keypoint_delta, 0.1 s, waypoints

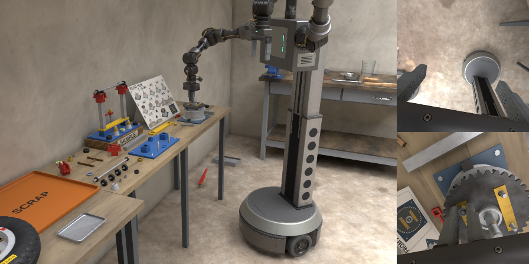R -49 662 2400, 0 100 0, 82 0 -57, 12. L 279 245 1637, 0 100 0, -35 0 94, 110. Base. Camera 785, 0 35 94, 100 0 0

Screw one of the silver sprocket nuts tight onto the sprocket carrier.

R500500500514500498486500502 L499500500 B500500500
